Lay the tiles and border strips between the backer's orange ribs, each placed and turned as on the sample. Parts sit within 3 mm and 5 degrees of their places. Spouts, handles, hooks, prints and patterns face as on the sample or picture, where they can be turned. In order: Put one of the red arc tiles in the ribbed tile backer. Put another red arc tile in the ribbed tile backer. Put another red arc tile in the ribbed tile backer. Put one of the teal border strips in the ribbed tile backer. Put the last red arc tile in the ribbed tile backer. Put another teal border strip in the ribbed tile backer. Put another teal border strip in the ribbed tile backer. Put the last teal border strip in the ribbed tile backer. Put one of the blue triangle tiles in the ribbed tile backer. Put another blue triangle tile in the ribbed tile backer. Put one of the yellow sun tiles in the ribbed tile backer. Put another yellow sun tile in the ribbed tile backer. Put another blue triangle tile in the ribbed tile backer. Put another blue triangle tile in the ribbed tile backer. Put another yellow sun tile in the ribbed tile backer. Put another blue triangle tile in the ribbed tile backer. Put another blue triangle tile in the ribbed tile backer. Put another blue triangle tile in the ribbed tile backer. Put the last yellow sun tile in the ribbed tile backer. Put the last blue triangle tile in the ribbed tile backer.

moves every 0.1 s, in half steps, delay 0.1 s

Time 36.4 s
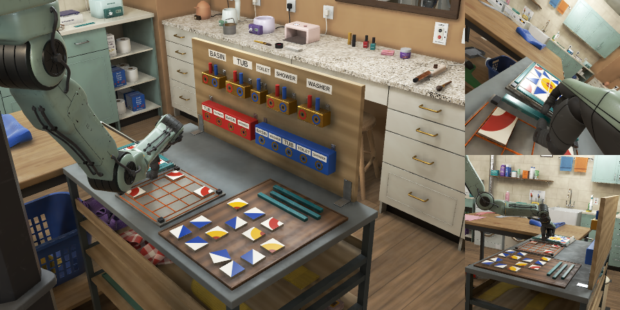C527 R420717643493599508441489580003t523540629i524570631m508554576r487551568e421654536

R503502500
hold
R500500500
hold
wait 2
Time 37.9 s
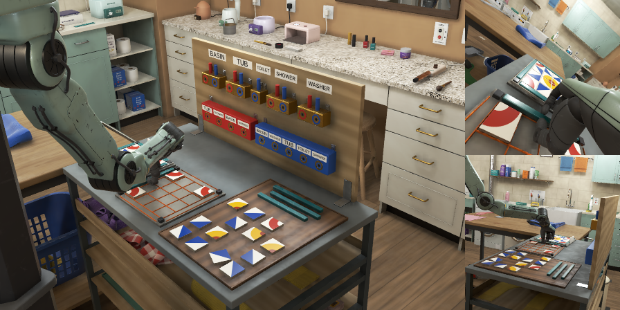C527 R420722644492599509442488581003t523540629i524570631m508554576r487551568e421654536

R500498500t500500499i500499500
R500494500t500499500i500501500
R500490500
R500486500t500498500i500502499
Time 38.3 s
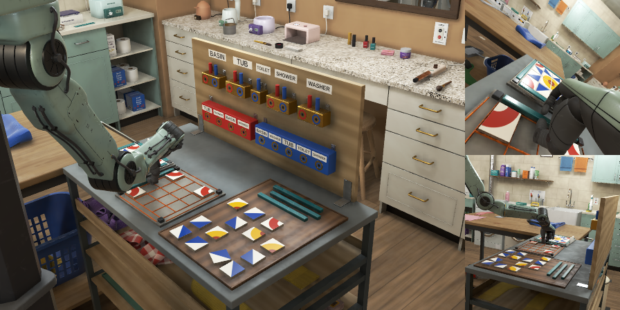C527 R420722644492599509442488581004t523539629i524570631m508554576r487551568e421654536

R503482498i500502500m500500501r500500501
R515478490t500495500i499506500m500499506r500498505
R531478478499500498500t500493500i499509500m500498509r500499506
R553482460t500490500i498511500m500498509r500499506
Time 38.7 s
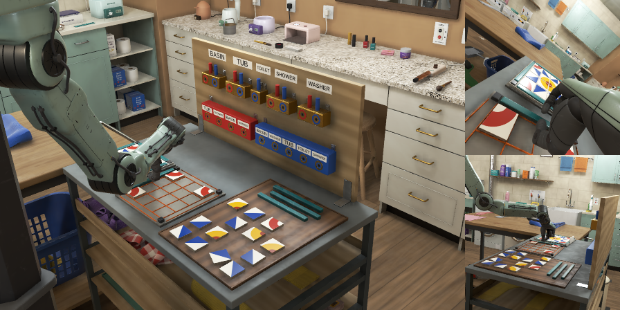C527 R422717642493599509442488581009t523536629i524575631m508553579r487550570e421655535

R572486446497498500500t499491499i498511500m500500507r500499507
R582492442497496500500t499491501i498509500m500501505
R587498439t499495500r500499504
R588502438496498498500m500500502
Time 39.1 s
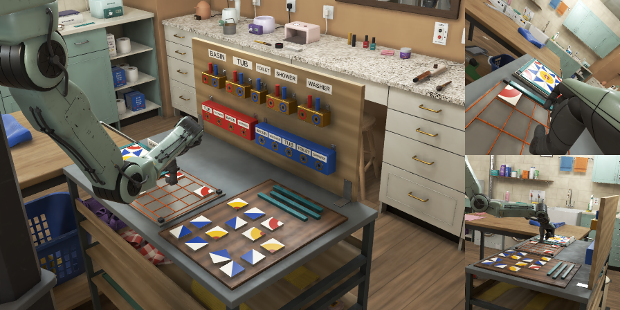C527 R438715631493599508441489580026t522525629i522588631m508553588r487549578e425657529

R588500438t500499500
R588500438498498497500r500500501
R588502438496496498500
R587502439496496498500
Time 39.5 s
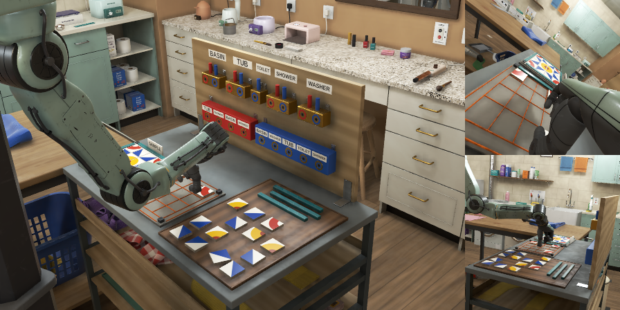C527 R457715617495600507439491579028t522524629i522589631m508552590r487549579e431658523

R588500438
R588500438496498498500
R588500438496498498500
R588500438496498498500
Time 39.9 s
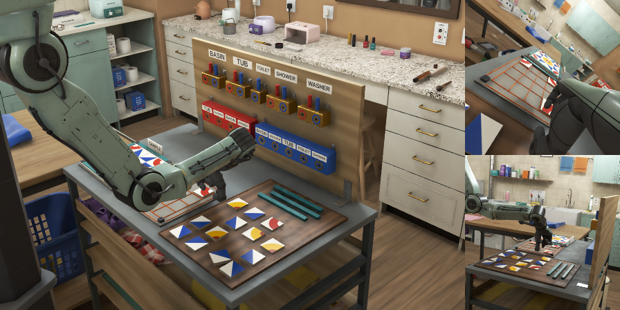C527 R477715603495600505438493578028t522523629i522589631m508552590r487549580e439657520

R588500441498496497500
R588500441498496497500
R588500438496498498500
R588498438496498498500
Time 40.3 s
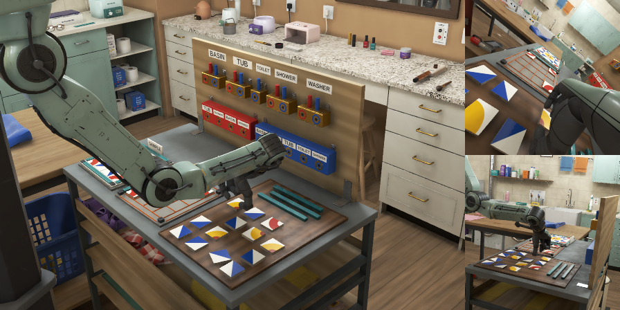C527 R496715589497600504436495577028t522523629i522589631m508552590r487549580e450653518

R585500440496498498500
R577512446498498497500
R564522455498498497500
R546526468
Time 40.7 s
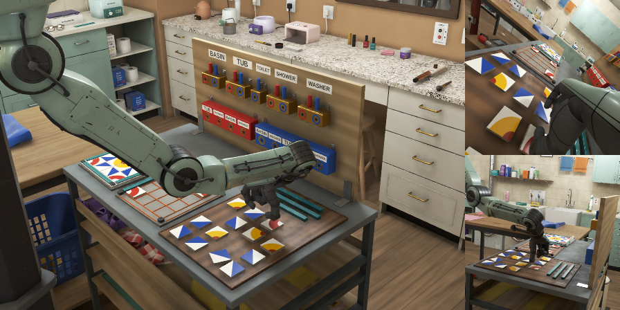C527 R514717576498600503435496576028t522523629i522589631m508552590r487549580e463645516

R529524479
R514520488
R503516498
R498510501499500498500
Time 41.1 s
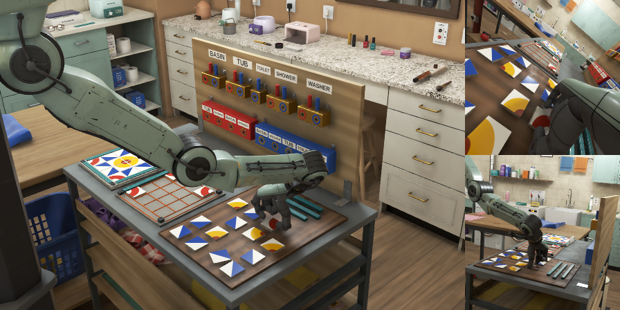C527 R519722572498600502435497576028t522523629i522589631m508552590r487549580e471639516

hold
hold
R500502500
hold
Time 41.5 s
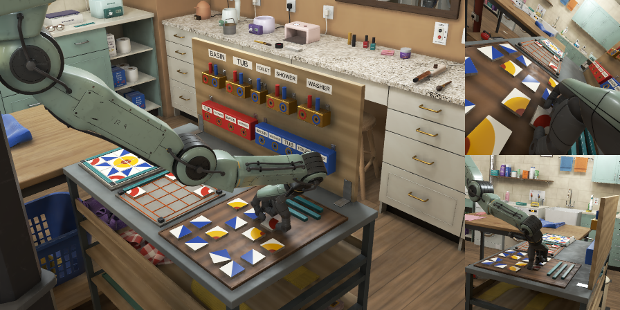C527 R519723572499600502435498576028t522523629i522589631m508552590r487549580e471638516

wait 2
R501498502t501502500i501496500
Rt501504500i501495500
Rt501505500i501495500
Rt500503500i500498500
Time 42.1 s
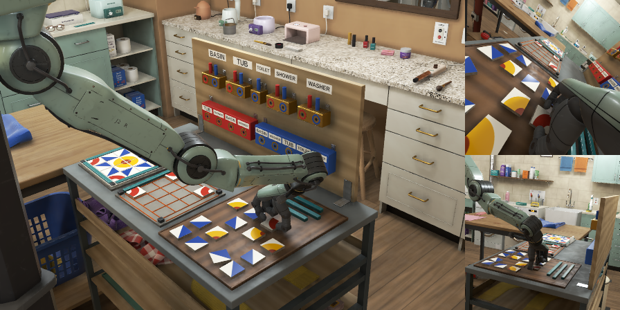C527 R520723572499600502435498576025t522525629i522586631m508552590r487549580e471638517

R500498500t500503499i500497498m500500499r500500499
R500492500t500506498i501493497m500500496r500500496
R500484500t500508497i501491496
R498478501m500500496r500500496
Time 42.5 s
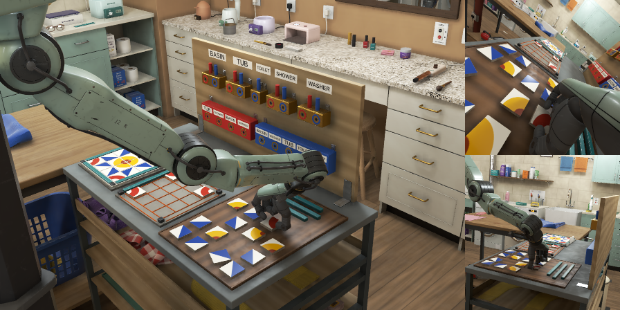C527 R520721572499600502435498576025t522525629i522586631m508552587r487549577e471638517

R488474504500506500500t500509497i501490497m500500496r500500497
R476474507500512500500m500500496r500500497
R463480509500520500500m500500496r500500497
R455486512501524502500m500500496r500501497
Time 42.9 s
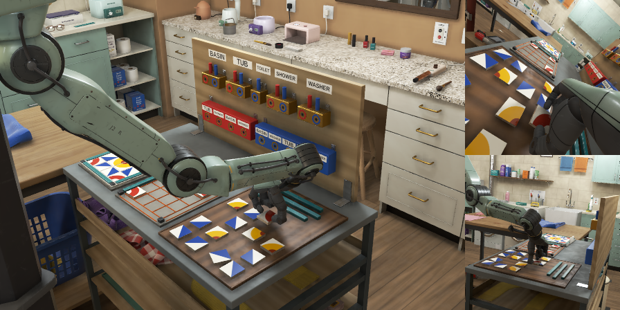C527 R516716574499600502440498580025t522525629i522586631m508552582r487549573e465644514

R446494514501528502500
R440496515501534502500m500500496r500501497
R434500517501536502500
R434500517501536502500m500501497r500501497
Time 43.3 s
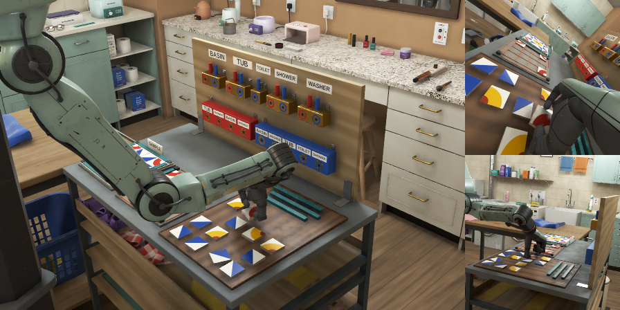C527 R504714577499600502460497592025t522525629i522586631m508553578r487550570e449656509

R434502517501534502500
R434502517501534502500
R434502517500536500500
R434500517500536500500
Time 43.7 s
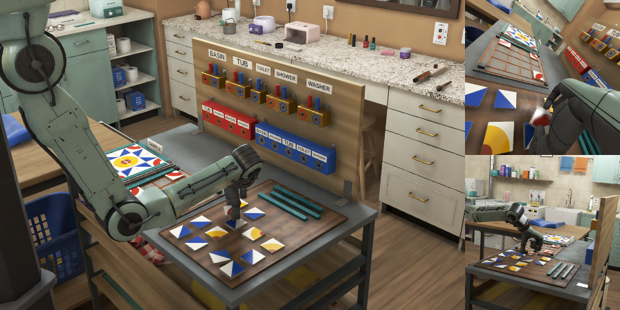C527 R490715581499600503486497599025t522525629i522586631m508553576r487551568e431664502

R434500517501534502500
R437500518501534502500
R437500518501536502500
R435500519501536502500
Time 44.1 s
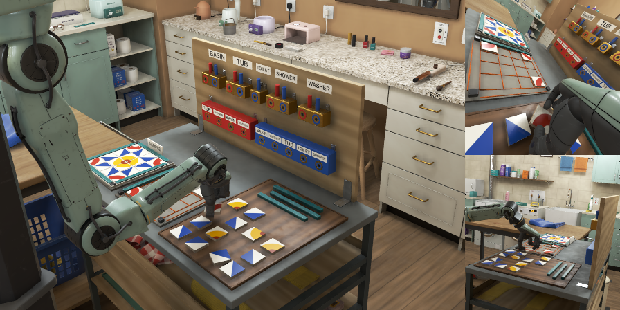C527 R475714585499600503513497599025t522525629i522586631m508553576r487551568e416668495

R434500517501536502500
R434500517501536502500
R437500518501534502500
R437500518501534502500
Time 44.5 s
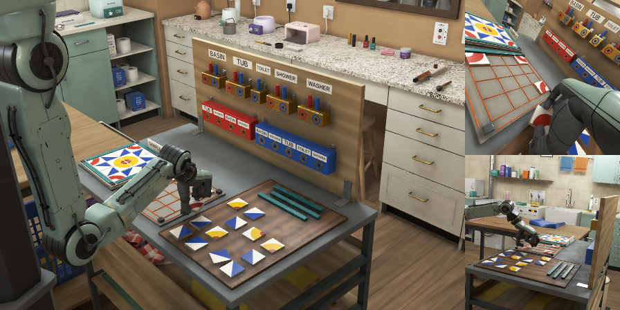C527 R461714589499600504540497592025t522525629i522586631m508553576r487551568e406669487

R435500519501536502500
R434502517501536502500
R438504517501532502500
R447508515500528503500
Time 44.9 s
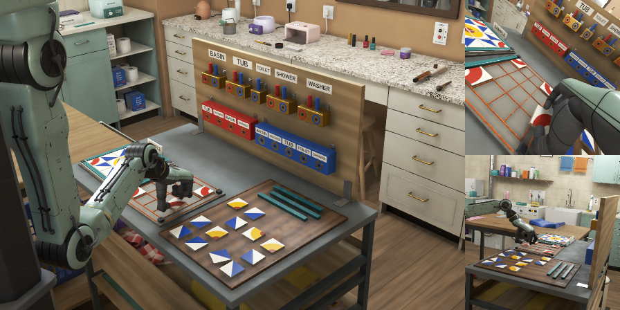C527 R447715593500600504563497578025t522525629i522586631m508553576r487551568e404669483

R462514512500522503500
R474518508501514502500
R485518503500508500500
R496512501498504501500
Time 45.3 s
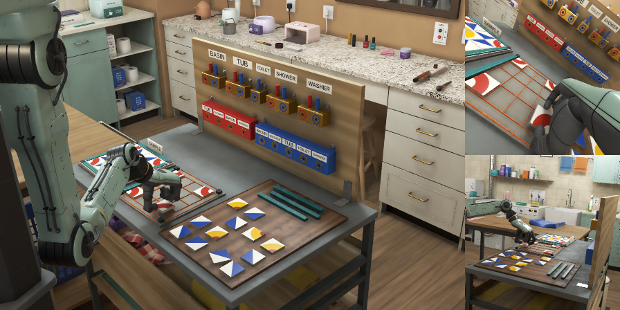C527 R439718595500600505573497568025t522525629i522586631m508553576r487551568e404669484

R500506500
hold
hold
R500500500
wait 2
R500510500
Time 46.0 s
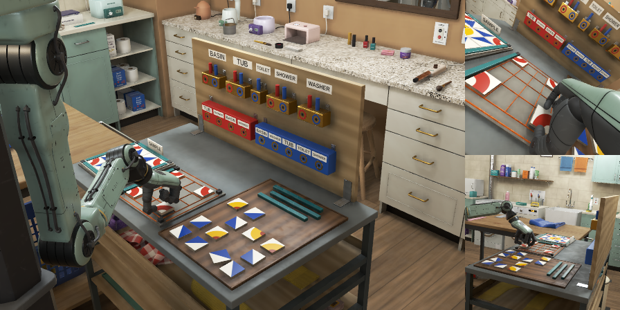C527 R439719595499600504574498567025t522525629i522586631m508553576r487551568e405669485

R500518500
R500514500
R500506500
hold
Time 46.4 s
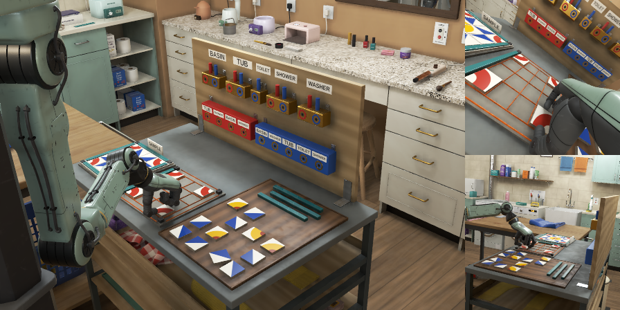C527 R439722595499600504574498567025t522525629i522586631m508553576r487551568e404669485

hold
Rt500504499i501495499
R500498500t500499500i500499500
Ri500501500
R500498500t500499500
R500490500t500499500i500502500
